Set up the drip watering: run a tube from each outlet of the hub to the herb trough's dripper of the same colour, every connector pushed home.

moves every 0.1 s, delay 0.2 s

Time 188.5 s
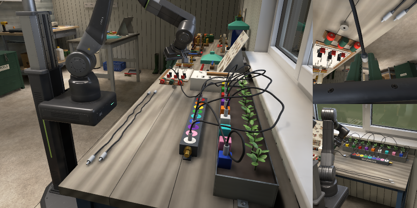C523 R518565534476581554409500459012e458460518

R514459452485502494500
R514461451485502494500
R515463450484503493500
R515465449483503493500
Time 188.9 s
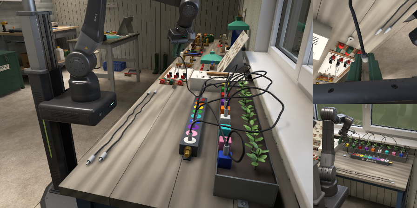C523 R524547514485592537407500462012e450457516

R514467448482502493500
R515471447482502493500
R515474446482503493500
R515477445482503493500
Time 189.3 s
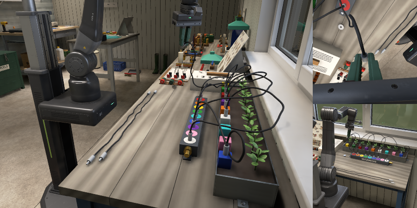C523 R530532491495599513406500466012e448456514

R515480444481503494500
R515484443481502494500
R515487443481502494500
R514492442482502494500
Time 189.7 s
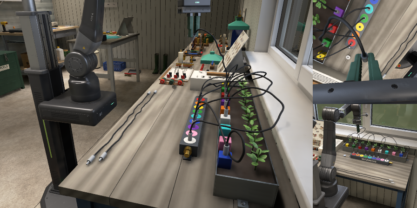C523 R537523468504599487404500470012e450457511

R514496442482503494500
R515501441483502495500
R515506442484502495500
R514514443485502496500
